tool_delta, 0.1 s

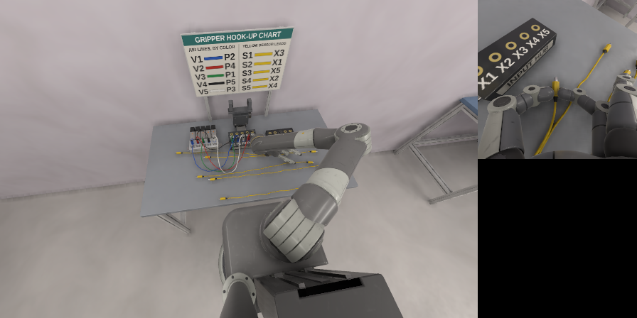R 273 895 619, 61 69 39, 64 -14 -76, 5, tips 0 -18 158, 30 112 167, 0 10 160, -30 112 166. Base. Camera 1762, 0 86 52, 100 0 0

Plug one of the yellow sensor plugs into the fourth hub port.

R497499503505501496495t500512494i500501498m500483490r500494504 B500500500
